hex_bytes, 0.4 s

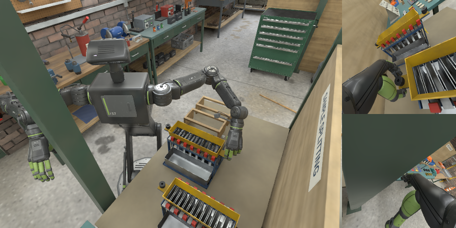R -540 684 464, 0 100 0, 29 0 -96, 96, tips 15 -22 117, 21 116 118, 4 117 119, -12 117 115, -28 114 95. L 260 822 601, 0 100 0, 30 0 95, 39, tips 15 -20 124, 24 -74 126, 6 -74 125, -10 -40 66, -21 -39 59. Base. Camera 1024, -3 67 75, 100 5 0

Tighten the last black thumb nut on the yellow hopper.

7F78018038008008000008008008008008008008008008008008008008008008007FD7F07F57FF7FD35E988800800800800800800800800800800800800800800800800800800
